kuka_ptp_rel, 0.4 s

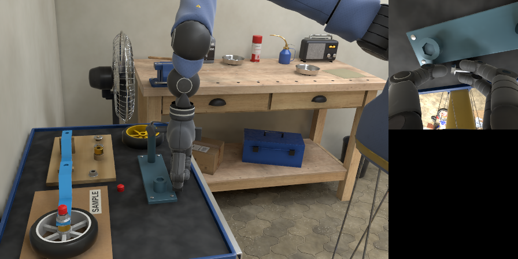R joints 115 34 -126 117 -59 8 -83, 684 -155 10, 2 6 -100, -31 -95 -6, 23, tips 0 -24 159, 15 22 160, -15 22 160. Torso joints 732. Camera 910 666 531, -27 -87 -40, -96 28 5

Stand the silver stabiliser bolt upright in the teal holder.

PTP_REL {A1 -0.23, A2 -0.02, A3 -0.07, A4 -0.07, A5 0.10, A6 -0.22, A7 -0.06}
GRIP(22.9)
